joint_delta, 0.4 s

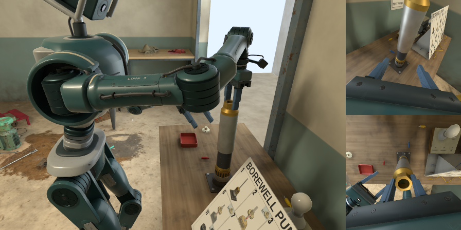R joints 96 20 -80 79 -86 103 -134, 506 -69 344, 0 0 -100, 25 -97 0, 40. L joints 15 22 -24 125 -133 71 -14, 437 33 222, 45 -71 -55, -84 -54 0, 75. Torso joints 455. Base. Camera 268 -746 633, 6 90 -44, 100 -6 1

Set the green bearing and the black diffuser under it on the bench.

R607485451447593511476461 L499500500501499499500500 B500500500
